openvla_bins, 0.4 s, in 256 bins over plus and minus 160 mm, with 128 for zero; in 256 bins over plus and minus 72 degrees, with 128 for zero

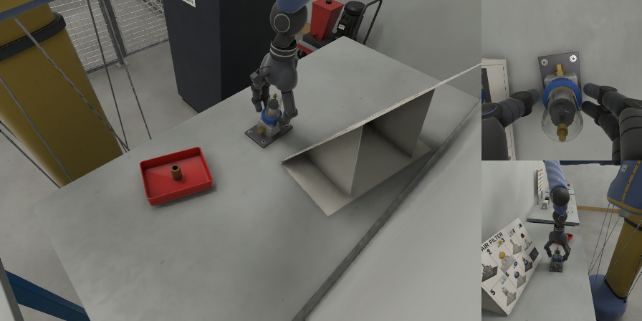R 89 -134 773, -4 62 78, -53 -68 51, 64, tips 0 -44 177, 15 42 178, -15 43 178. Camera 590, 4 -62 -78

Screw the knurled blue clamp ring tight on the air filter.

128 127 129 131 80 67 108 128 128 128 128 128 128 128 128 128
